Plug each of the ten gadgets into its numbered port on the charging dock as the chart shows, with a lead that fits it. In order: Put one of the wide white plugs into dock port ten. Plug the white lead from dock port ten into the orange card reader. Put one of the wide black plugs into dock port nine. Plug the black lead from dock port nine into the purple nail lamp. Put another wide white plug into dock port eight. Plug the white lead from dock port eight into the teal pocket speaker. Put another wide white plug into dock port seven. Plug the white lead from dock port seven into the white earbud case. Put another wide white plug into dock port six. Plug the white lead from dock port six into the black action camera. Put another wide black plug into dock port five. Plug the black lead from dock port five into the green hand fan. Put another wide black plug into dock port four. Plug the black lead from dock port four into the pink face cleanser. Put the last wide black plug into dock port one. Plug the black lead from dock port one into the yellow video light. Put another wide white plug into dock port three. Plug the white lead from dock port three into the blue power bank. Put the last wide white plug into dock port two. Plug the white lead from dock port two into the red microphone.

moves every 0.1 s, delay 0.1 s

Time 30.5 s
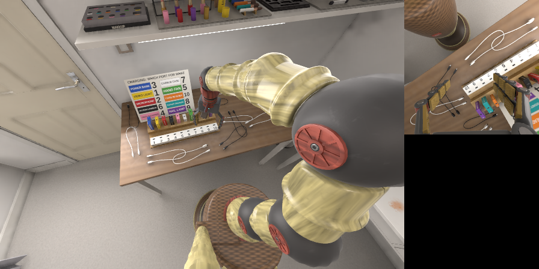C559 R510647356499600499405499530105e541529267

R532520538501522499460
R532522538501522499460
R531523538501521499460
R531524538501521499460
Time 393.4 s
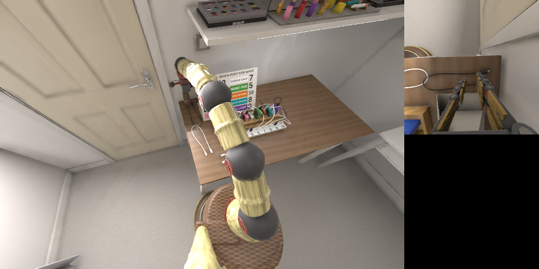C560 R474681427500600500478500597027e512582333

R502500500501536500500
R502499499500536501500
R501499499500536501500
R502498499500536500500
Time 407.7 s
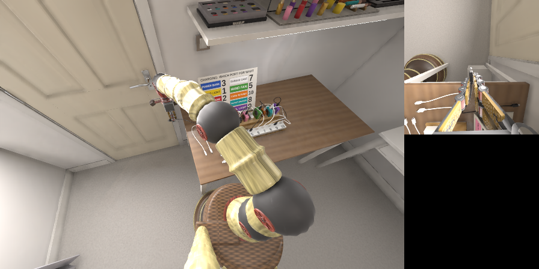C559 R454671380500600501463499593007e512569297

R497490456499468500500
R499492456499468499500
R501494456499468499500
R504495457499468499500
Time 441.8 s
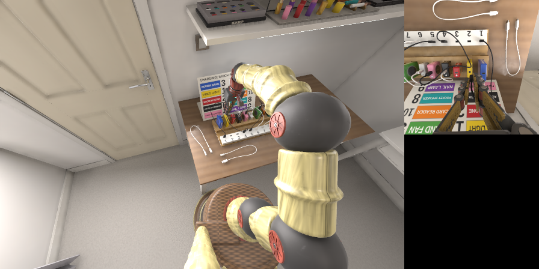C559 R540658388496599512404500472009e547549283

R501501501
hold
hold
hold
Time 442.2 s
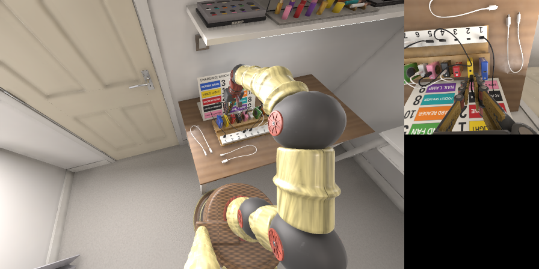C559 R540660389497599512403500474009e547549284

hold
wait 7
R502501498
R503504496
R504507495
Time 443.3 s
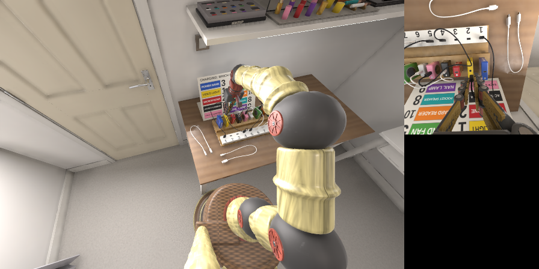C559 R540660389497599513403500474009e547549284

R504507495
R503508496499500500500
R502507499
R501505501
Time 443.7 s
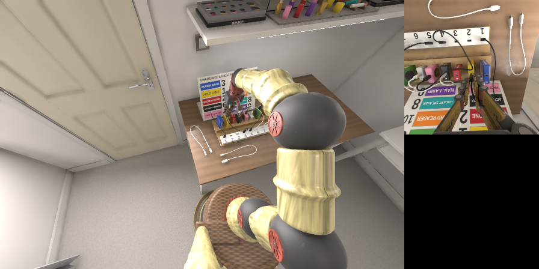C559 R541664388497599512403500474009e547550285

R500503501
R500501500
R501501500
R501502500
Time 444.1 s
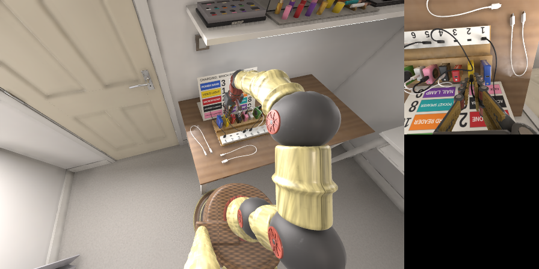C559 R541666388497599512403500474009e547551286

R501503500
R501504499
R501506499
R501510499
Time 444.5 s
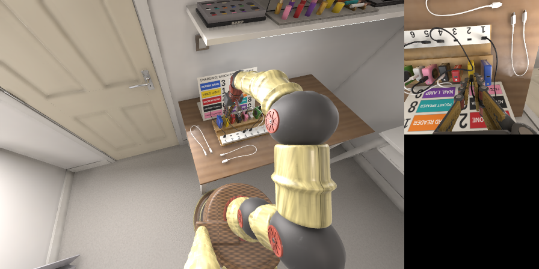C559 R541667389497599512403500474009e547551287

R501513499
R501512498
R501508498
hold
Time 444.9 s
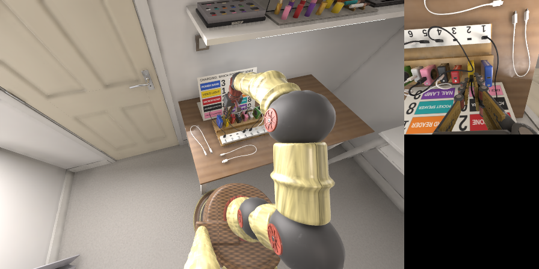C559 R541669390497599512403500474009e547552289

hold
R501506498
R501504498
R501501498
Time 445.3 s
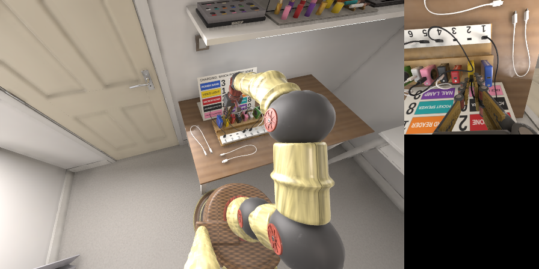C559 R541669390497599512403500474009e547552289

R501497498
R501495499
R501494499
hold
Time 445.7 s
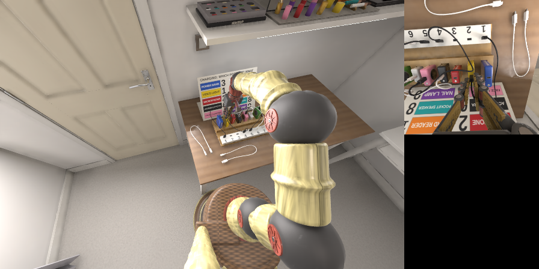C559 R541669389497599512403500474009e547552287

R501496498
hold
hold
hold
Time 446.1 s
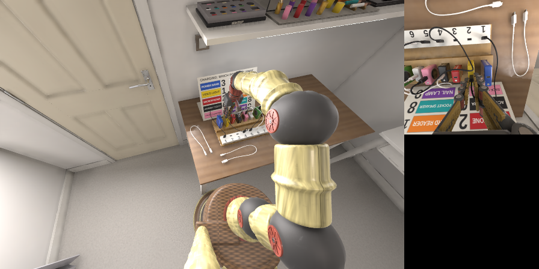C559 R541668389497599512403500474009e547551287

R501497499
R501495499
R501492499
R501489499
R501488499
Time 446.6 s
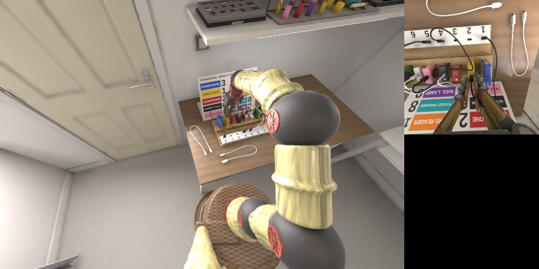C559 R541666389497599512403500474009e547551286

R501487499
R501488499
R501490499
R501493499
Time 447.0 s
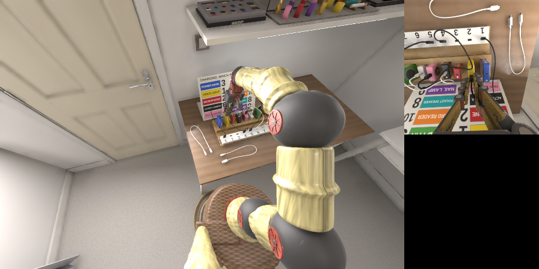C559 R541662389497599512403500474009e547549285

R501495500
R501496499
hold
hold
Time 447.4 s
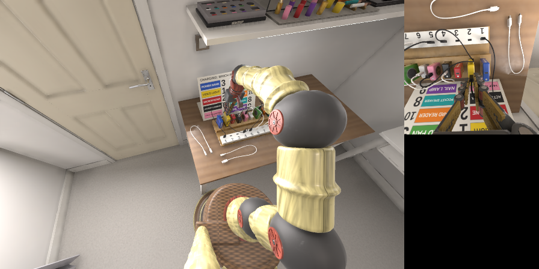C559 R541661389497599512403500474009e547549285

R501498499
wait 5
R501499499
hold
R501501499
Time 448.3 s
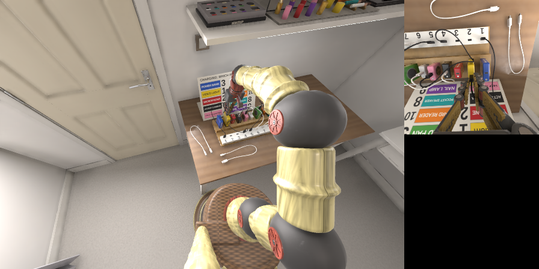C559 R541661389497599512403500474009e547549285

R501502499
R501503499
R501502499
R501501499
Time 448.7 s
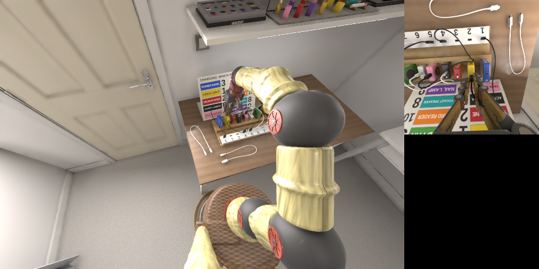C559 R541662389497599512403500474009e547549285

hold
hold
hold
R501500498
R501502498
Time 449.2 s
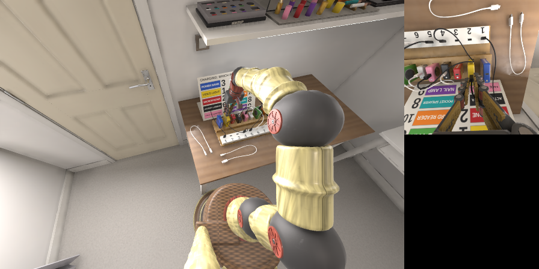C559 R541663389497599512403500474009e547550285

R501505499
R501507499
R501509499
R501509499
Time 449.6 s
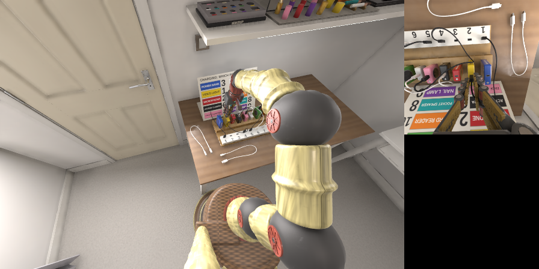C559 R541666389497599512403500474009e547550286

R500506499
R500503499
R501500499
hold
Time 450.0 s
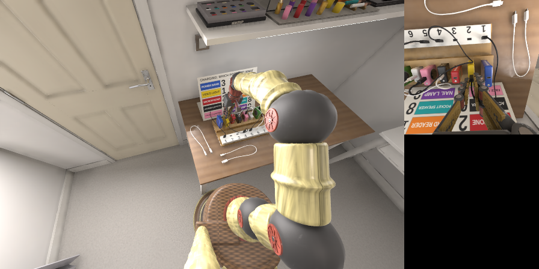C559 R541669389497599512403500474009e547551288

hold
R501500499500500500517
hold
hold
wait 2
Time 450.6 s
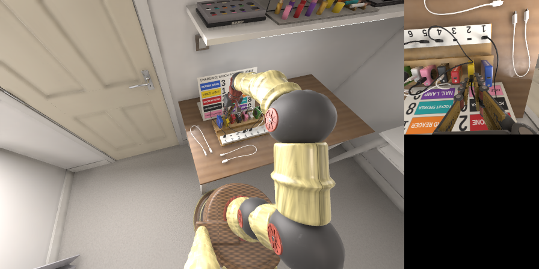C559 R541669389497599512403500474013e547552288

hold
hold
R502497495
R503495491
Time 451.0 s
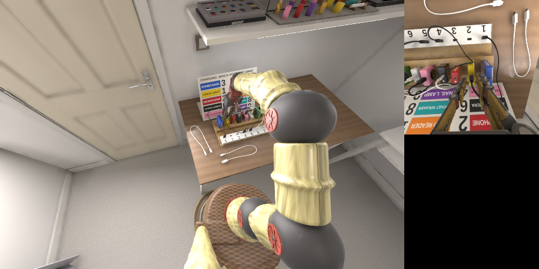C559 R541669389497599512403500474027e547552288

R504490487
R505486484
R505484485
R503485490
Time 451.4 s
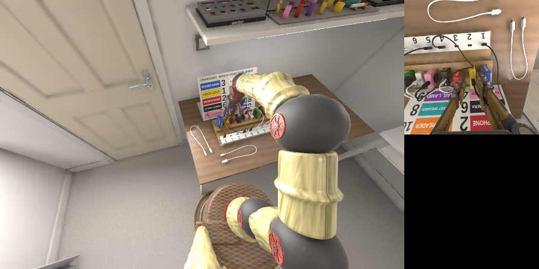C559 R543666383497599512403500474027e547549282

R502487495
hold
hold
hold
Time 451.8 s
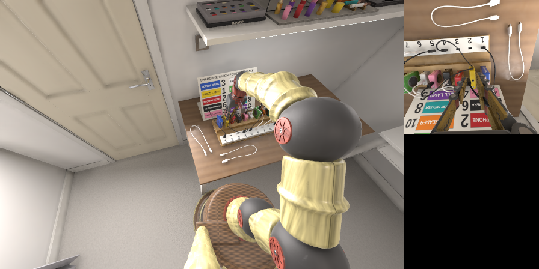C559 R543663382497599512403500474027e548547279

hold
hold
hold
hold
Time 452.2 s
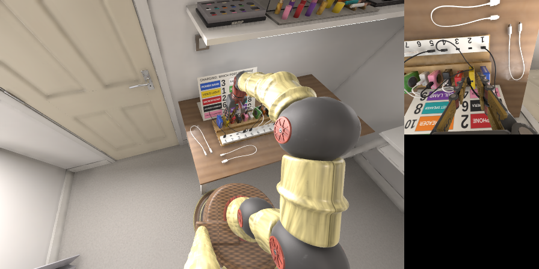C559 R543663382497599512403500474026e548548279

hold
hold
hold
hold
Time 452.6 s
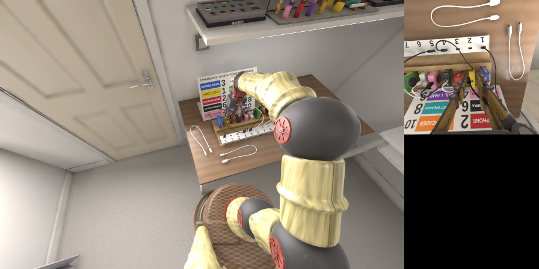C559 R543663382497599512403500474026e548548279

hold
hold
hold
hold
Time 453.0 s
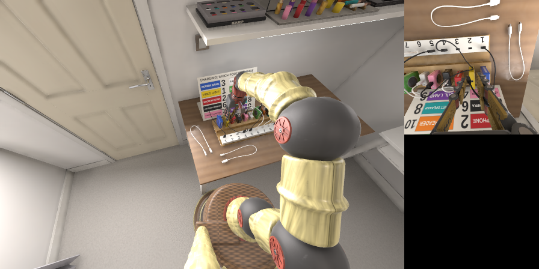C559 R543663382497599512403500474026e548548279

hold
hold
hold
R501497499500496500500
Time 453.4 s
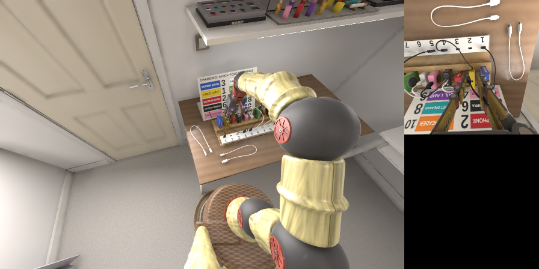C559 R543663382497599512403500474026e548548279

R501496498499491499500
R501494498498483499500
R501493498497475499500
R502493499497469499500
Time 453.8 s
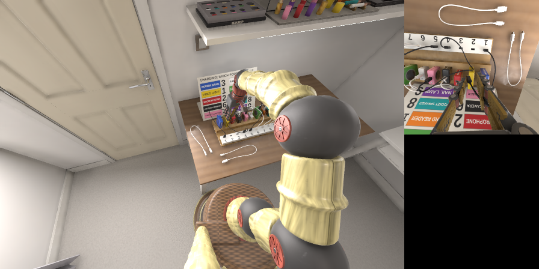C559 R543662381496600509410500457027e548547280

R502494499497466498500
R502495499498465498500
R501495500498465498500
R501496501499465498500
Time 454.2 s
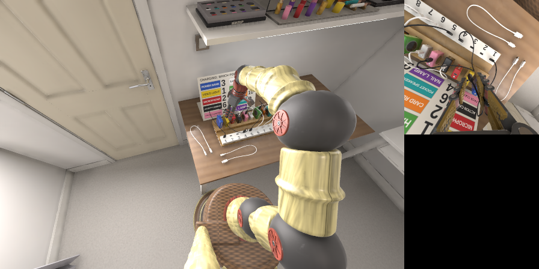C559 R544660381496600503441500419027e548547283

R501497503499465498500
R501498502499465498500
R501498503500466498500
R501498504500468499500
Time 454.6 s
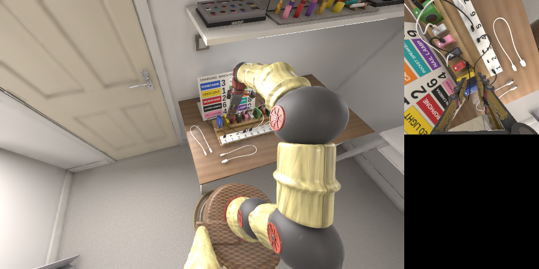C559 R544659383498600500489500401027e547548286

R501498503500472499500
R501499502500480499500
R501499501501488499500
R501498500500494500500
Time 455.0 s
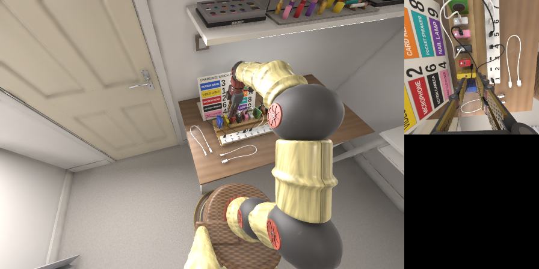C559 R544659384500600500525500403027e547548288

Re500509500
Re500509499
hold
hold
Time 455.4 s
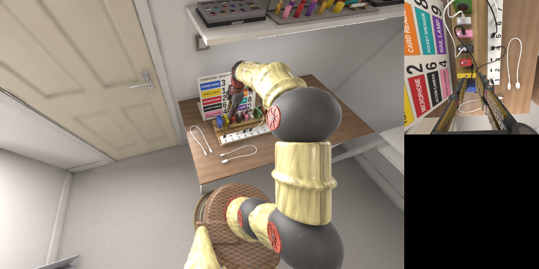C559 R544659384500600500528500404027e547550287

R501499499
R501500499500501500500
R500501499501503500500
R499503498501505500497
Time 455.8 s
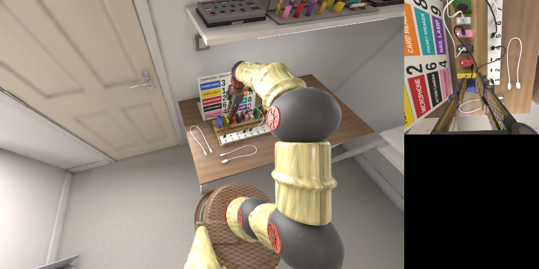C559 R544659384500600500527500404027e547550287

R498508498500507500497
R497513498500509500500
R497516499500508500500
R498516499500505500500
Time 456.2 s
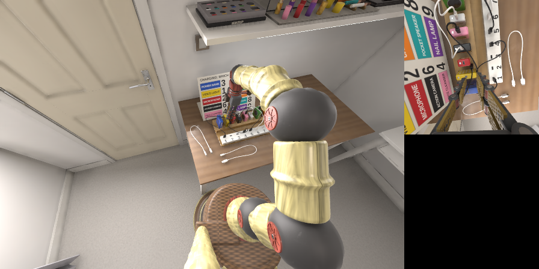C559 R542664384500600500516500401027e546551288

R499514499500503500500
R500511499
R501506498
R501503498
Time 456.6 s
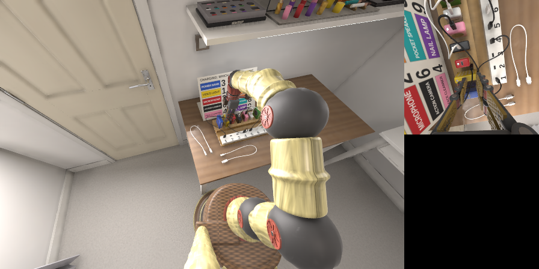C559 R542670384501600500512500401024e546553291

hold
hold
hold
R501498499500500501476
hold
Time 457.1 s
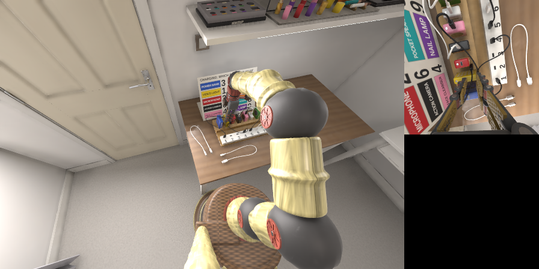C559 R542671384500600500512500401024e546553291

hold
hold
hold
hold
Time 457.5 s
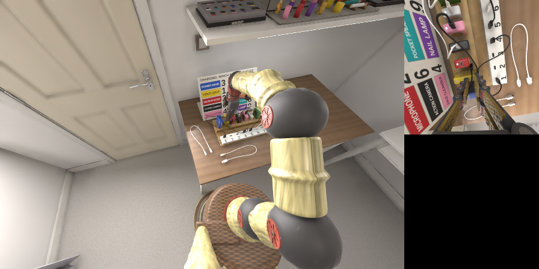C559 R542671384500600500512500401009e546553291

hold
hold
hold
hold
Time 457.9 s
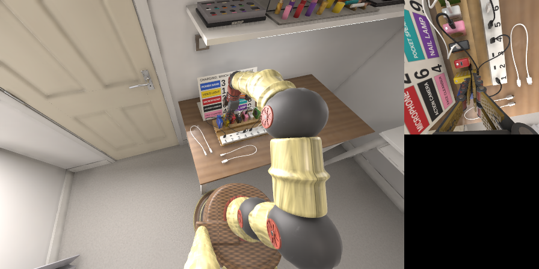C559 R542671384500600500512500401002e546553291

R501497499
R501493499
R500487499
R498481499501499500500
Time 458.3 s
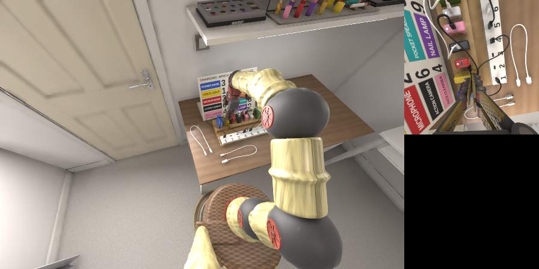C559 R542669384500600500512500401001e546553291

R497477499500498500500
R496475499500498500500
R495475500500498500500
R495475499500498500500
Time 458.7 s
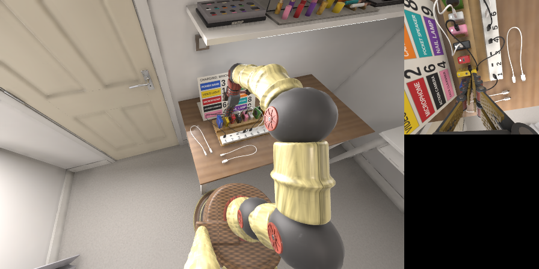C559 R540660384500600500515500401001e546550288

R496476499499498500500
R498479500
R499484500500499500500
R500489499
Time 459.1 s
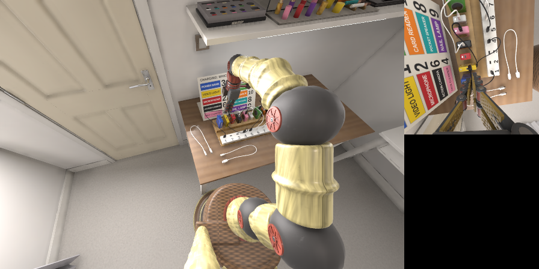C559 R538652384500600500517500401001e545548286

R501494498
R501497499
hold
hold
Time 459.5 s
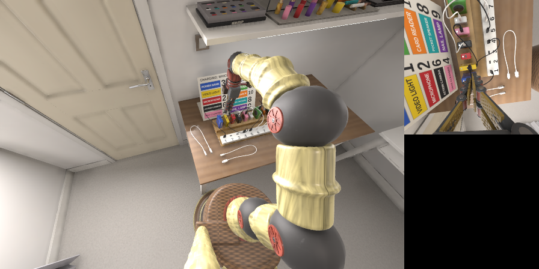C559 R538650384500600500517500402001e545547285

hold
R499497497
R496495495500499500500
R490493490500496500500
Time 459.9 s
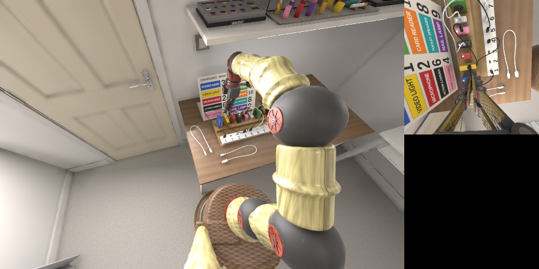C559 R537649384500600500517500402001e545547284

R484491486500493500500
R478491481500489500500
R473492479500486501500
R470496479499483501500
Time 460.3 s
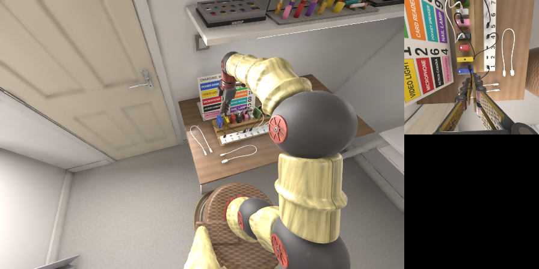C559 R529646378501600501530500405001e544545279

R469499482499482501500
R468503485499481500500
R467506488500481501500
R467509492500480501500
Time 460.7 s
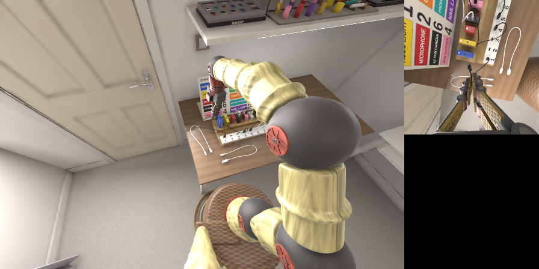C559 R516647371501600500554500416001e541544275

R467511496500480501500
R468514502500480501500
R470516506500480501500
R472517510500480501500
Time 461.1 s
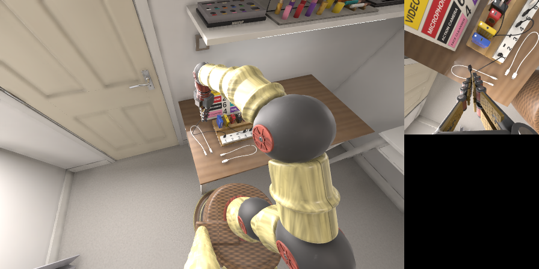C559 R501653371501600500576499435001e537545278

R474518513500481501500
R476519517500481501500
R478519520501482501500
R481519523501482501500
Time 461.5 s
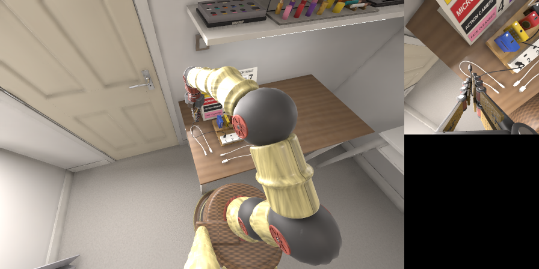C559 R490662377501600499592499460001e530550288

R484519525501483501500
R487519527501483501500
R489519528501484501500
R492521527501486501500
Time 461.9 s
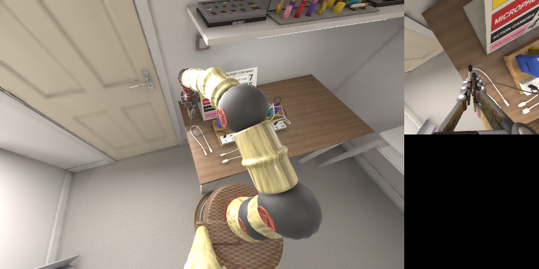C559 R483671388500600499599499484001e524558299

R495524524501488501500
R498528514501492500500
R500531504501496500500
R501531493
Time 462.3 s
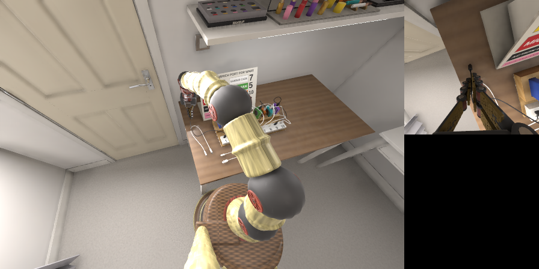C559 R481682396501600499600499499001e520566309

R501528487
R502523485
R502517487
R501510491
